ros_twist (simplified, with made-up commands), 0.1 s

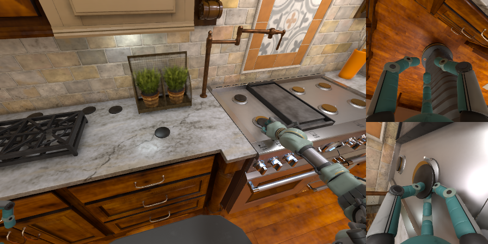R 593 -625 7, 82 -29 -49, -46 16 -87, 1, tips 0 -13 144, 6 4 147, -5 4 147. L 299 383 148, 1 0 -100, 87 -50 1, 35, tips 0 26 147, 22 -13 146, -22 -13 146. Base. Head -14 41. Camera 103 -18 586, 73 -19 -66, -25 -97 0

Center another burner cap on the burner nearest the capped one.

right_twist: {linear: {x: 0.000, y: 0.000, z: 0.000}, angular: {x: 0.00, y: 0.00, z: 0.00}}
right_gripper: {position: 0.009}
right_thumb: {thumb_x: 0.000, thumb_y: -0.059, thumb_z: 0.045}
right_index: {index_x: 0.073, index_y: 0.044, index_z: 0.072}
right_middle: {middle_x: -0.073, middle_y: 0.036, middle_z: 0.070}
left_twist: {linear: {x: 0.000, y: 0.000, z: 0.000}, angular: {x: 0.00, y: 0.00, z: 0.00}}
left_gripper: {position: 0.035}
left_thumb: {thumb_x: 0.000, thumb_y: 0.000, thumb_z: 0.000}
left_index: {index_x: 0.000, index_y: 0.000, index_z: 0.000}
left_middle: {middle_x: 0.000, middle_y: 0.000, middle_z: 0.000}
cmd_vel: {linear: {x: 0.000, y: 0.000}, angular: {z: 0.00}}
head: {pan: 0.00, tilt: 0.00}
